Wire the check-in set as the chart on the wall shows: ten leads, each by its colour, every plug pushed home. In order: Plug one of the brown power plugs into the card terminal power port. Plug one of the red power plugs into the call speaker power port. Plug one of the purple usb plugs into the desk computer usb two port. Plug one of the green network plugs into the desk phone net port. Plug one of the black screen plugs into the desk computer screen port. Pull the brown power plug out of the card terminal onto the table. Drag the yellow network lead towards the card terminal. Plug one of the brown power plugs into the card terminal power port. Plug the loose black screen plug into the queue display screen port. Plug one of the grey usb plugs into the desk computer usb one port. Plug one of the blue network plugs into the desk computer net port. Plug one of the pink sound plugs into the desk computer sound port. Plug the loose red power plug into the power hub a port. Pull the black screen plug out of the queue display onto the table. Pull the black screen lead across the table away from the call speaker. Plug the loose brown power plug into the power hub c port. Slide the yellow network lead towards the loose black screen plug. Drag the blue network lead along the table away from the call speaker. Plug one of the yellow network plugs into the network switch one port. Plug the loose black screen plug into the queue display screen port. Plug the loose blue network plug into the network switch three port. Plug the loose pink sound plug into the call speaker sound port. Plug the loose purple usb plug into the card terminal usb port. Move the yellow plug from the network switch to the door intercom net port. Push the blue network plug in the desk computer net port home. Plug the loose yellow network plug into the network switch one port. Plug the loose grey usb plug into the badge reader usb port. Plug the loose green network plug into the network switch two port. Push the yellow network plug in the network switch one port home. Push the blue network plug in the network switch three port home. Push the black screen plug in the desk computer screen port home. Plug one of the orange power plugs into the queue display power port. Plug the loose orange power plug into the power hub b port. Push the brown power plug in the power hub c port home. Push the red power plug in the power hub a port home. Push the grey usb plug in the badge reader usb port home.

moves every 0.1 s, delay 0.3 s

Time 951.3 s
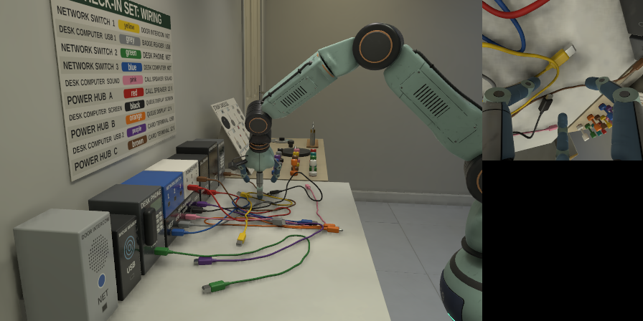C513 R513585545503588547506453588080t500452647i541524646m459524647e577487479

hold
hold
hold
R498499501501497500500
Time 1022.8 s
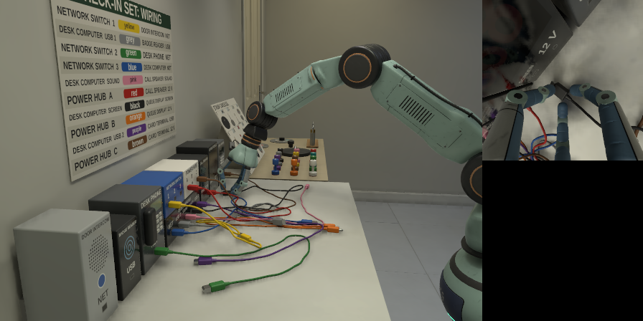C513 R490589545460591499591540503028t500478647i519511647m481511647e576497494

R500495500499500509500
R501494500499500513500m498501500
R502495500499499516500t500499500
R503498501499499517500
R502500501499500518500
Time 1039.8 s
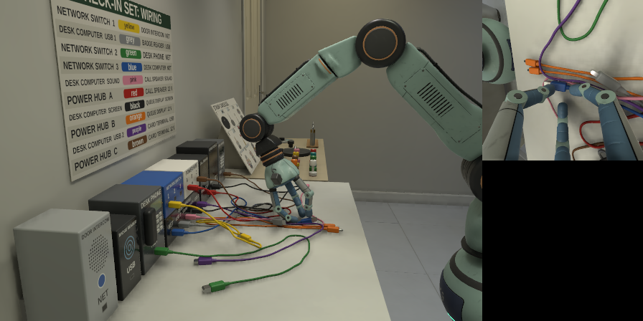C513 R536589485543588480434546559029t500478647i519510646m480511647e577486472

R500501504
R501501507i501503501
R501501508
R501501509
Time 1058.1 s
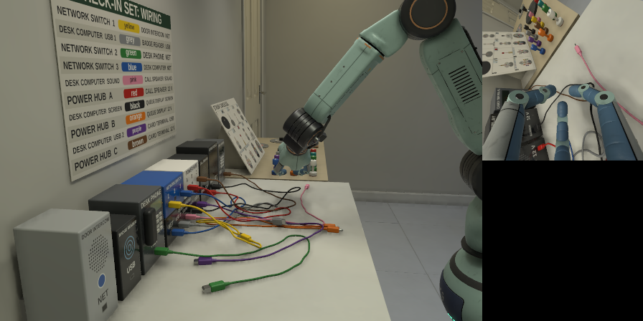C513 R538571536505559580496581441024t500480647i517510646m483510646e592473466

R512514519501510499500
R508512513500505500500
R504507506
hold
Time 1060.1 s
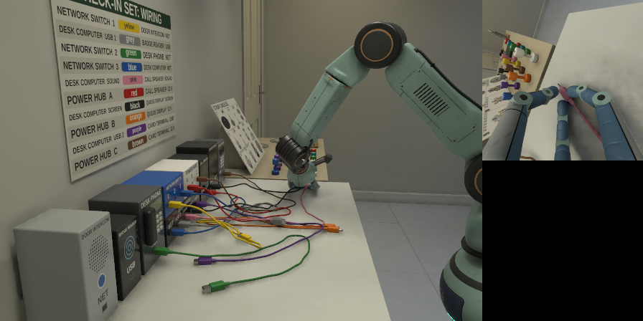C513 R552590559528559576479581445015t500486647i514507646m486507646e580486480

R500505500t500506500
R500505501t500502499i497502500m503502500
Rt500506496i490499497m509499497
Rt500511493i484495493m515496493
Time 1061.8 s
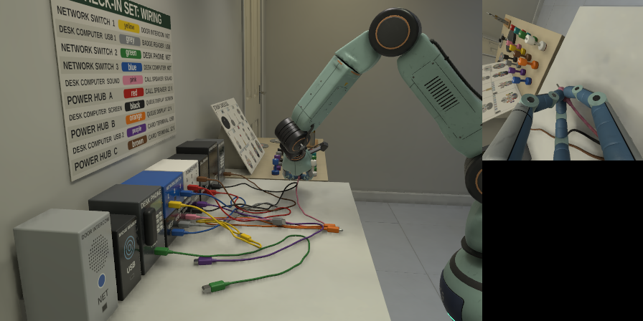C513 R542579551512567573489574434003t500495645i511504646m489504646e588477473

R465494474492470504500
R465496474494470504500
R466498475496470504500
R468500476498471504500
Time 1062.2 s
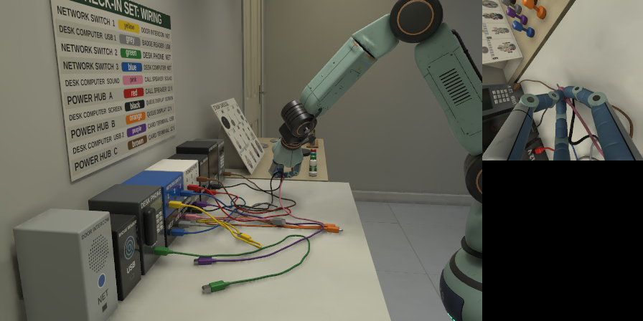C513 R526576540480577561516564425003t500495645i511504646m489504646e596472468

R472502478500473505500
R474504479500474505500
R482505485500480504500
R488503493501487503500
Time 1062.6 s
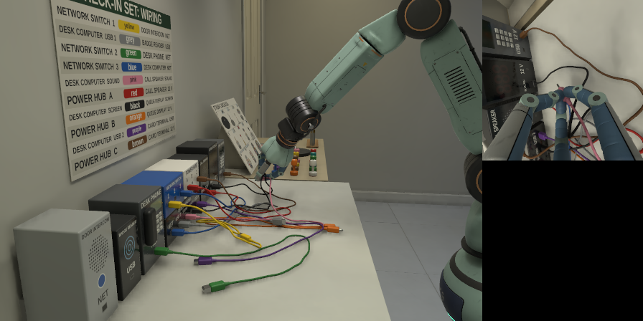C513 R511575529453576545543564436003t500495645i511504646m489504646e597471467

R491503496502491503500
R491503495502492503500
R490503494502491504500
R486506492504487505500
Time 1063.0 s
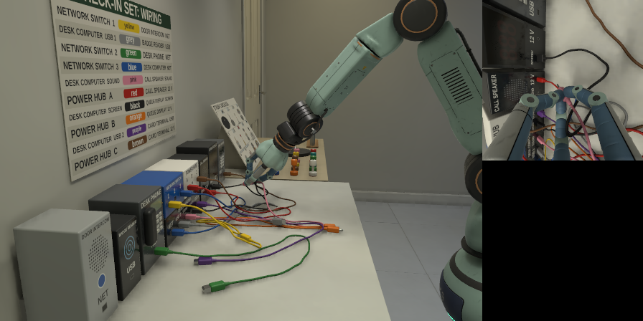C513 R504576524441574534554567448003t500495645i511504646m489504646e596472469

R481510490507481507500
R479512492509480509500
R480512495509482509500
R481511498509485508500
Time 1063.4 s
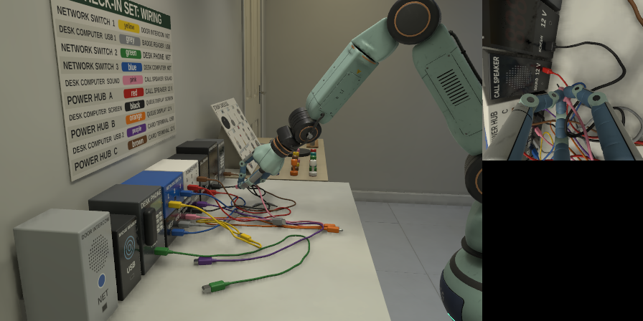C513 R497579520430567525558574465003t500495645i511504646m489504646e592475471

R482510501508489507500
R483509502505494505500
R484508502
R489504501
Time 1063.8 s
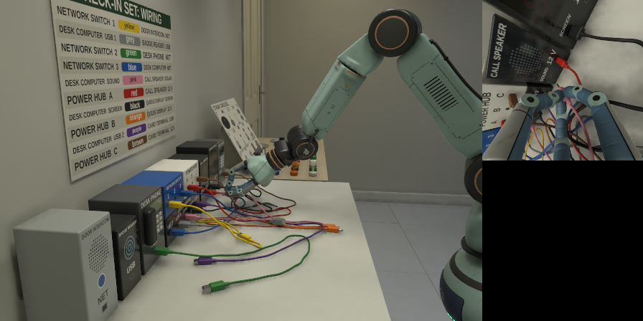C513 R487584519418554516553584490003t500495645i511504646m489504646e584481477

R496501500
hold
R500500500
hold
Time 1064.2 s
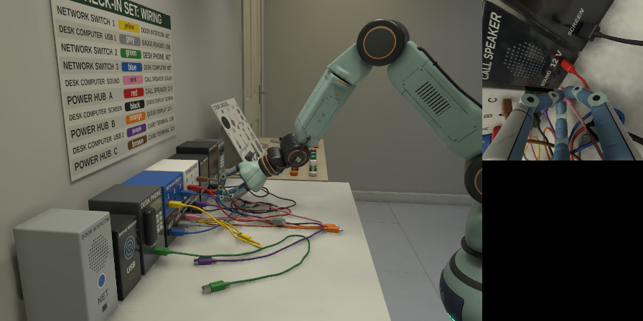C513 R483585520417554516553584490003t500495645i511504646m489504646e581484479

R499499501
R497498502500500501500
R496498502
R495499502500500501500
R495501500
R496502499
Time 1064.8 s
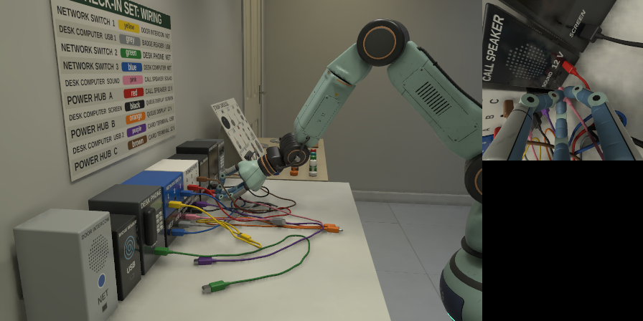C513 R482585520417553516552585490003t500495645i511504646m489504646e581485479

R496503499
R497503499
R497502499
hold
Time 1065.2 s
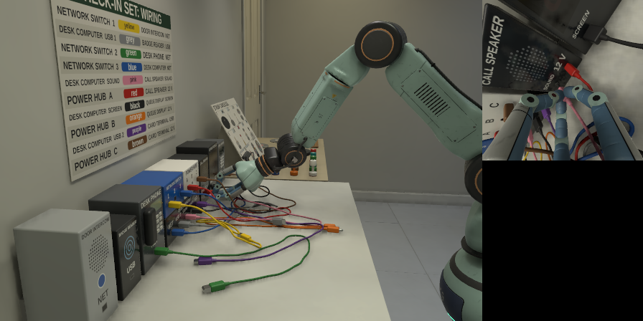C513 R480585520416552516551585490003t500495645i511504646m489504646e579486479

R498500500
R497500500
hold
hold
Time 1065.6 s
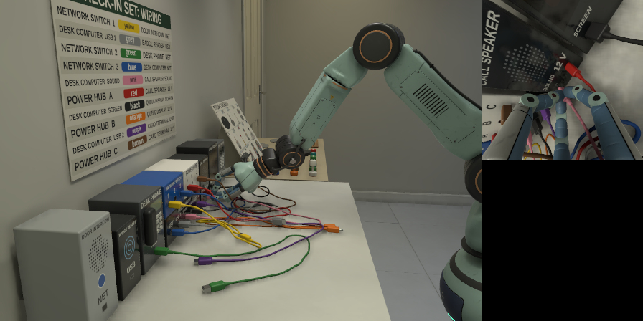C513 R479586520416552516551585490003t500495644i511504646m489504646e579486479

R498500501
R497500501t500514491i477489484m524489484
R497500501t500516490i474488482m526488482
R496500500i474488481m526488481
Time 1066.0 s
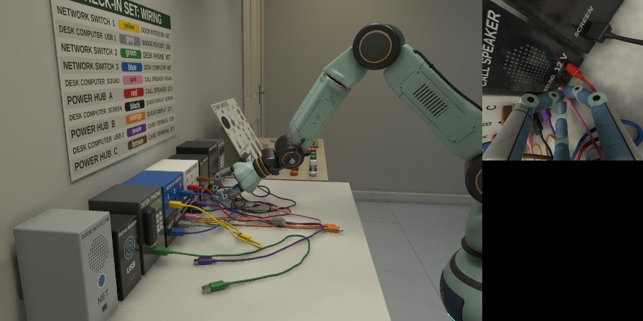C513 R479586520416552516551585490003t500495644i511504646m489504646e578486479

R494500501
R493500501i474487481
R493501501
R492500501
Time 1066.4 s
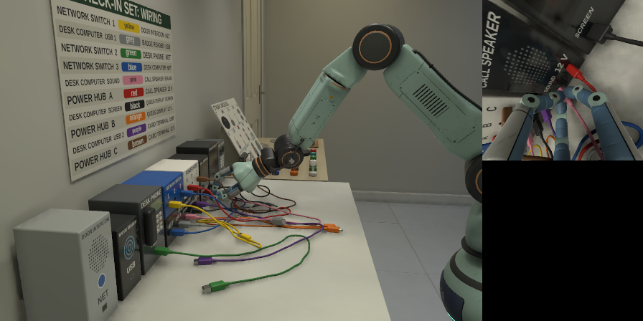C513 R478585520416552516551585490002t500497643i511504646m489504646e578487479

R491501502
R491501502
R491501502
R490502501
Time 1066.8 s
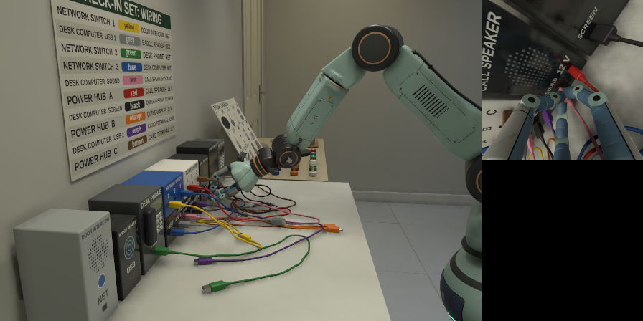C513 R477585520416552516552585490000t500499642i511503646m489504645e577487480

R493503501
Rm525489483
R499503500
R502503499t500496503i492501497m506500498
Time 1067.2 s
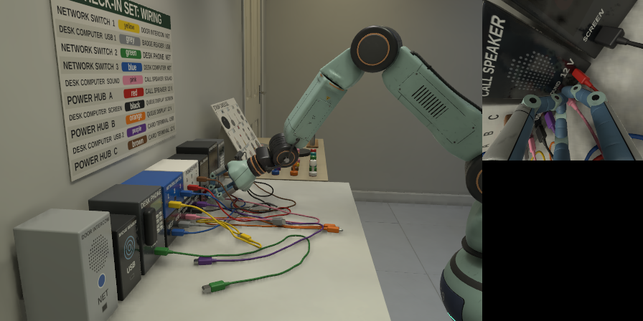C513 R475585521416552516551585490000t500501641i510501645m490502645e577488480

Rt500503498i483495490m516495491
R501503500t500510493i474491482m524490483
hold
Rt500511493i474491482
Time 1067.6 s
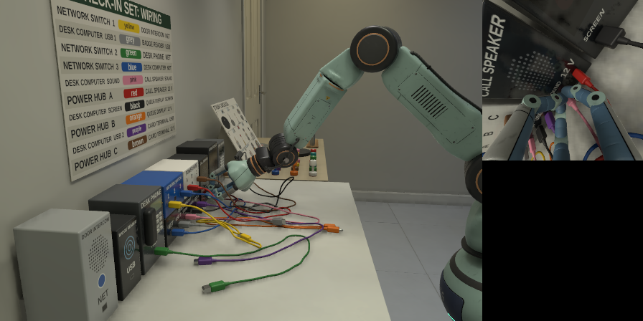C513 R475585521416552516551585491000t500500642i511500645m489502645e577488480

R500500500500500500500m524491483
hold
hold
hold
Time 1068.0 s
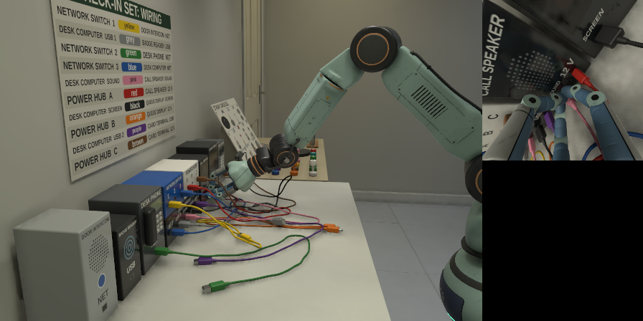C513 R475585521416552516551585491000t500501641i510500645m490501645e577488480

hold
R500500500
hold
Rt500509493i475491482
Rm523491483
R500501500t500508493i477491483m521492484
R501503500t500499498i487496491m512497491
R501504500t500485503i502505499m498505499
Rt500478505i511510502m489510503
